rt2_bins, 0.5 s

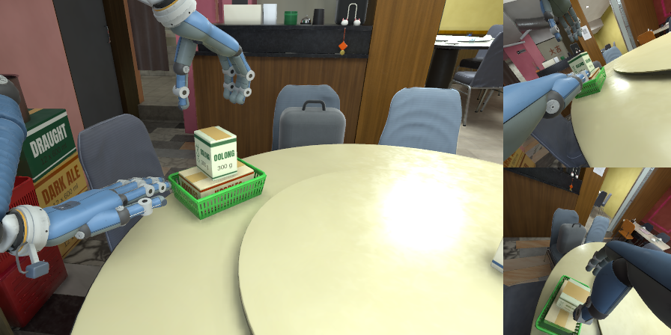R 830 -87 317, 4 13 -99, 98 -22 1, 113, tips 26 5 198, 37 144 200, 7 144 199, -22 144 193. L 547 -104 17, 45 0 -89, -87 -23 -43, 46, tips 92 -165 119, 47 -229 154, 8 -245 162, -31 -231 155. Camera 275 -702 515, 69 58 -44, 64 -77 0

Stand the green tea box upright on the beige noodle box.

1 128 128 128 128 128 128 68 128 128 128 128 128 128 128 128 128 128 128 128 128 128 128 128 128 128 180 128 128 128 128 128 128 128 128 128 128 128 128
